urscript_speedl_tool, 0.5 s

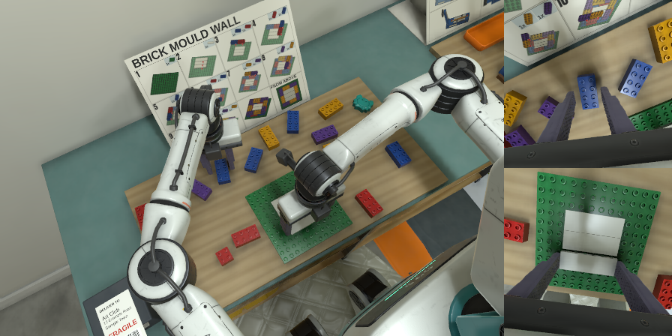R 76 787 234, 0 100 0, 87 0 49, 95. L -131 774 372, 0 100 0, 98 0 20, 45. Base. Camera 834, -6 90 43, 100 6 0

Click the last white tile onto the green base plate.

speedl(in_tool([0.003, -0.004, 0.011, 0.00, 0.00, 0.00]), a=5) # right
rq_move(86) # right
speedl(in_tool([0.000, 0.000, 0.000, 0.00, 0.00, 0.00]), a=5) # left
rq_move(165) # left
set_base([0.000, 0.000, 0.000])
